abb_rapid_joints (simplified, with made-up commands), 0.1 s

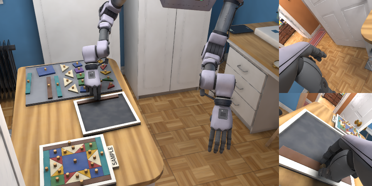R joints -31 39 111 44 -38 -15, 326 -386 34, 3 3 -100, 92 39 4, 9, tips 15 35 125, 22 60 126, 5 57 125, -12 41 60, -27 38 54. L joints 19 -12 81 -12 -64 2, 594 186 104, 0 0 -100, -100 0 0, 96, tips 15 12 123, 26 -105 124, 5 -106 125, -16 -106 122, -40 -102 103. Torso joints 716. Base. Camera 1490 77 894, -81 -17 -56, -21 98 1
T_ROB_R: MoveAbsJ [-30.9,38.7,111.3,44.2,-38.1,-15.1], v10, fine, tool0;
T_ROB_R: g_MoveTo 9.1;
T_ROB_R: Set_thumb [15.2,34.7,125.1];
T_ROB_R: Set_index [21.6,60.4,126.2];
T_ROB_R: Set_middle [5.0,57.1,125.3];
T_ROB_R: Set_ring [-11.5,41.1,60.1];
T_ROB_R: Set_little [-27.3,38.3,54.3];
T_ROB_L: MoveAbsJ [19.2,-11.6,81.2,-12.4,-63.5,2.0], v10, fine, tool0;
T_ROB_L: g_MoveTo 96.0;
T_ROB_L: Set_thumb [15.0,12.0,123.1];
T_ROB_L: Set_index [25.9,-105.4,124.4];
T_ROB_L: Set_middle [5.0,-106.2,125.3];
T_ROB_L: Set_ring [-16.1,-106.3,121.7];
T_ROB_L: Set_little [-39.7,-102.0,103.2];
Set_torso [716.2];
Set_base [0.0,0.0,0.0];

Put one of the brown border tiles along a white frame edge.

T_ROB_R: g_MoveTo 23.0;
T_ROB_R: Set_thumb [15.2,27.4,124.1];
T_ROB_R: Set_index [22.6,67.1,125.2];
T_ROB_R: Set_middle [5.0,65.4,125.2];
T_ROB_R: Set_ring [-11.5,40.1,63.6];
T_ROB_R: Set_little [-27.3,37.8,57.8];
Set_base [0.1,-0.1,0.0];
